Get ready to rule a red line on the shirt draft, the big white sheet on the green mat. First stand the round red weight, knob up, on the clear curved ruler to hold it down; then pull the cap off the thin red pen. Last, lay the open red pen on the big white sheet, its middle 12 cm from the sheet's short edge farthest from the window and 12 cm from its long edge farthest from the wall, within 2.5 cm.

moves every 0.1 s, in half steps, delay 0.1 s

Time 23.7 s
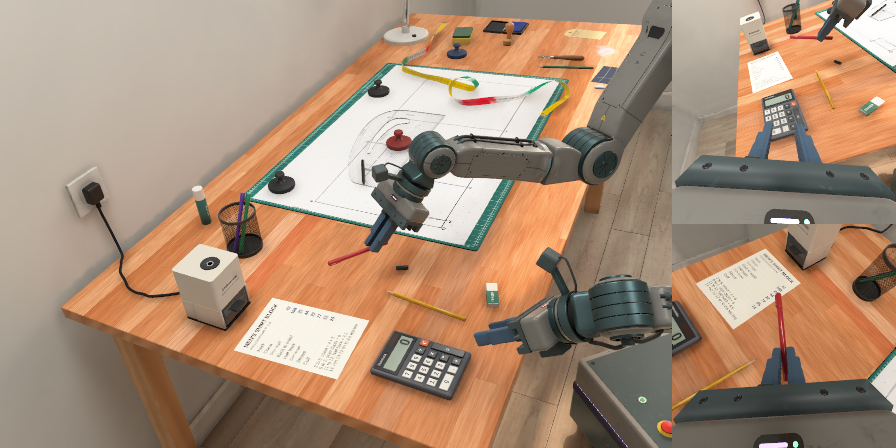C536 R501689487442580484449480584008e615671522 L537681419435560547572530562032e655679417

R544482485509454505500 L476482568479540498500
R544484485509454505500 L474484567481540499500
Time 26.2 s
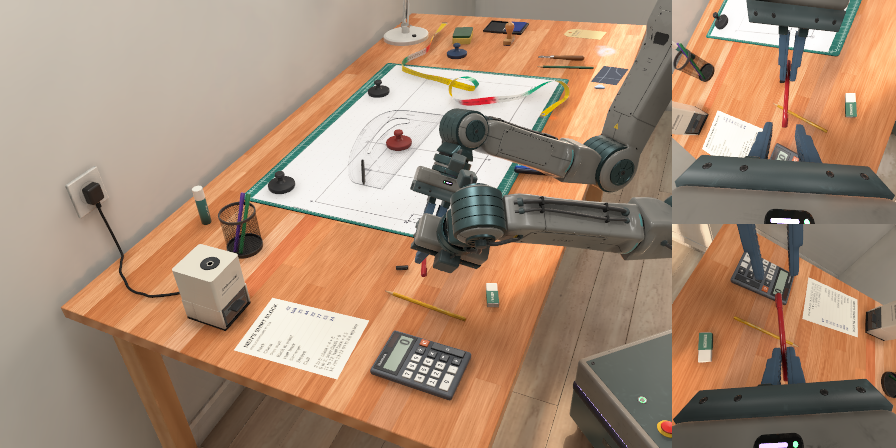C536 R524682478460580456409463516008e624678525 L523674454476580555591537485032e623653436

L493534523
L495528519499498502500
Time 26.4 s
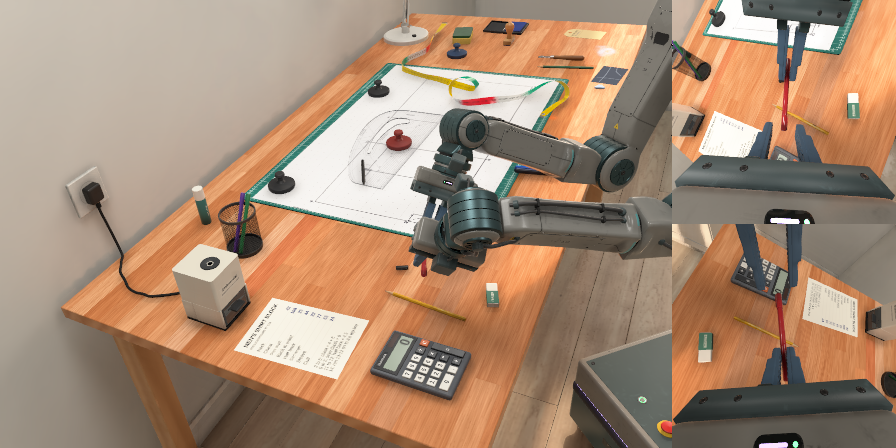C536 R524682478460580456409463516008e624678525 L522678456477581554592537485032e623653437

L496522516
L498512510
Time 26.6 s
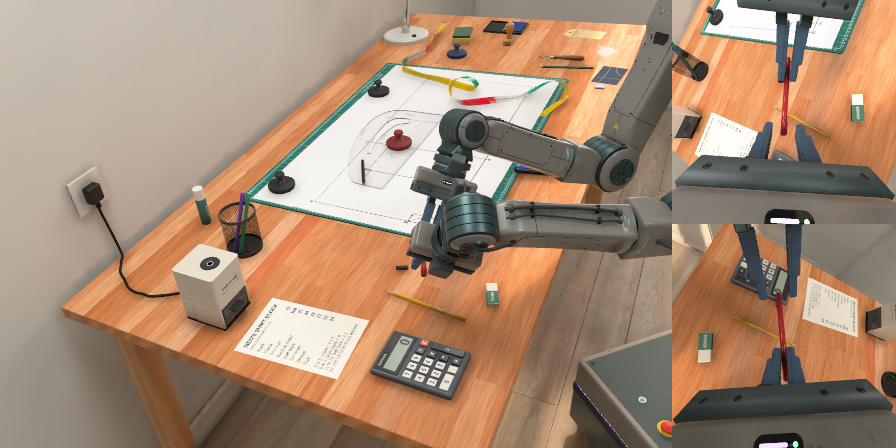C536 R524682478460580455409463516008e624678525 L521681458476581554592537485032e623653438

hold
hold
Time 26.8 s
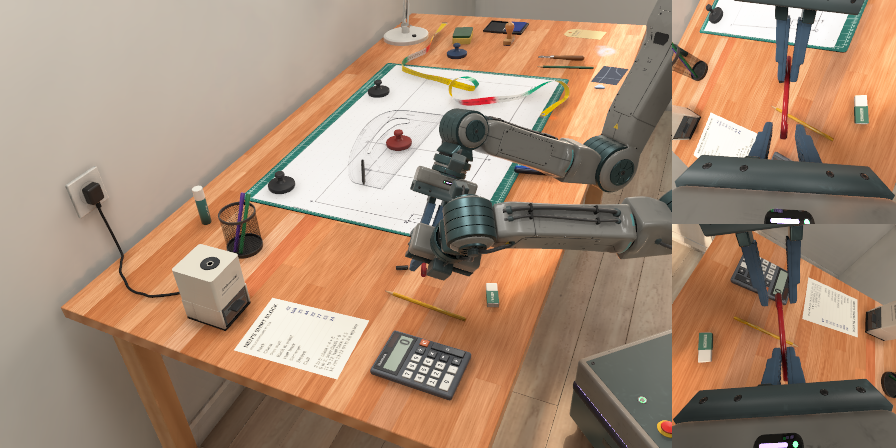C536 R524682478460580455409463516008e624678525 L521682459475581554591538485032e623653439

L503498499500500500468
hold
hold
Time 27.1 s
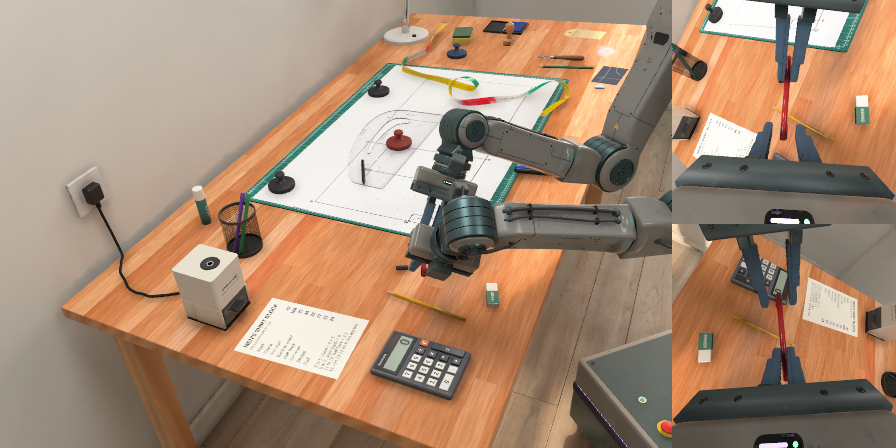C536 R524682478460580455409463516008e624678525 L521682459475581554591538485032e623653439

hold
hold
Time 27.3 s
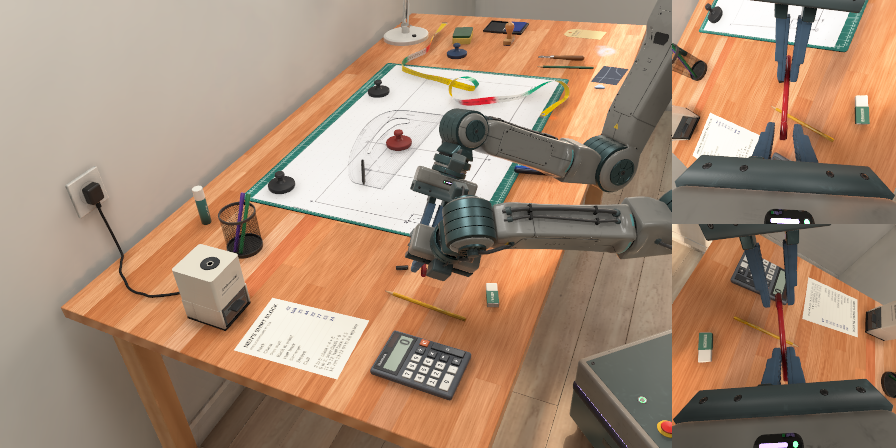C536 R524682478460580455409463516008e624678525 L521682459476581554591538485010e623653439

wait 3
R504498501 L501496496
R504498506 L500496489
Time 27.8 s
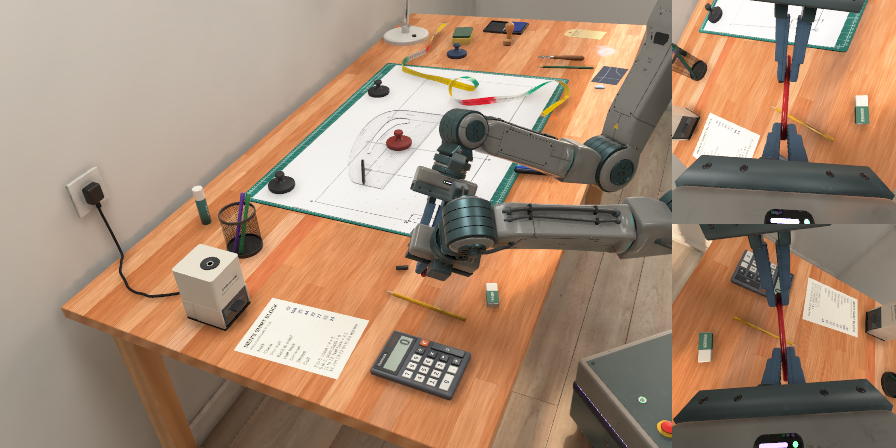C536 R524682478460580455409463516008e624678525 L521682459476581554591538485010e623653439

R505498510 L499496480
R505498515 L498496471
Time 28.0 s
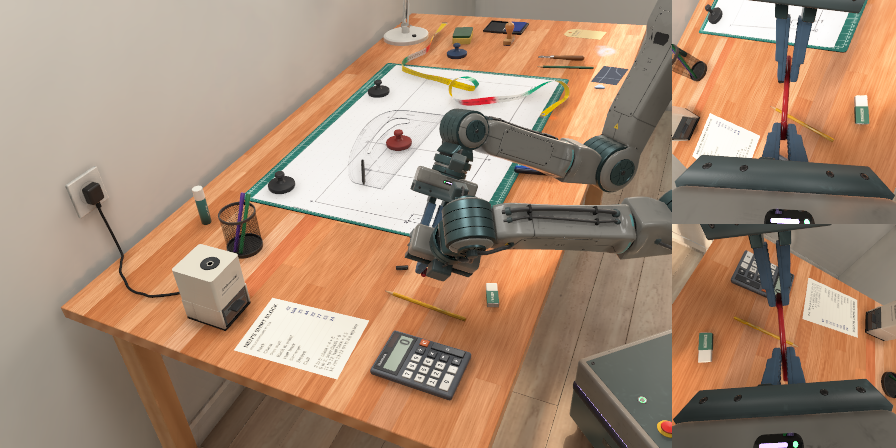C536 R524682479459580455409463516008e625678525 L521682457476581554592537485010e623653438

R504496517 L498496467
R504498517 L496496466
